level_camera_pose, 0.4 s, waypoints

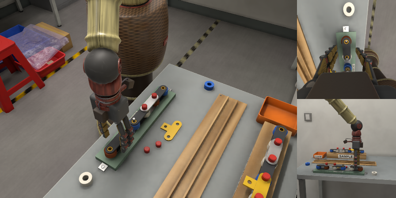R -108 632 452, 0 100 0, -84 0 55, 68. Base. Camera 1481, -1 72 70, 100 1 0
R473658363500600500416500555068 B500500500

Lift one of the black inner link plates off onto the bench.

hold
